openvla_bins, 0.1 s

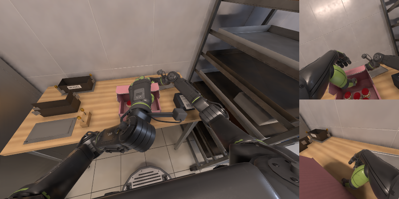R -36 -70 713, -64 70 32, -45 -68 59, 33, tips 15 14 124, 15 79 125, 7 44 74, -10 40 66, -21 39 60. L 1 -36 415, 19 -4 98, 22 98 -1, 48, tips 15 -15 125, 21 -78 125, 4 -78 125, -12 -79 122, -28 -81 109. Base. Head -11 49. Camera 555, 0 -66 -75

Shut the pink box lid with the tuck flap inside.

128 128 128 128 128 128 84 128 128 128 128 128 128 128 128 128 128 128 128 128 128 128 125 118 137 119 138 130 128 128 128 128 128 128 128 128 128 128 128 128 128 128 128 128 128 128 128 128 128
